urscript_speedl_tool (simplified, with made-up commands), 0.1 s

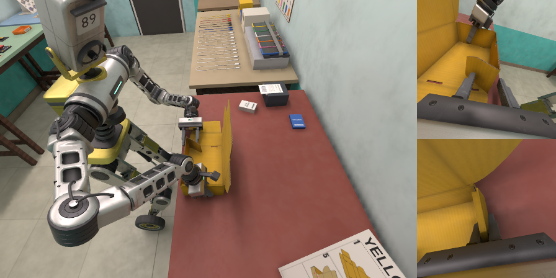R -42 705 326, 36 93 -1, -2 0 -100, 10. L -130 695 558, -3 35 -94, -100 0 3, 50. Base. Camera 731, -5 77 64, 100 7 0

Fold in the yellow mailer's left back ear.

right: speedl(in_tool([-0.009, -0.003, 0.019, 0.00, 0.00, 0.00]), a=5)
right: rq_move(237)
left: speedl(in_tool([-0.059, -0.082, -0.174, 0.26, 0.00, -0.09]), a=5)
left: rq_move(101)
set_base([0.000, 0.000, 0.00])
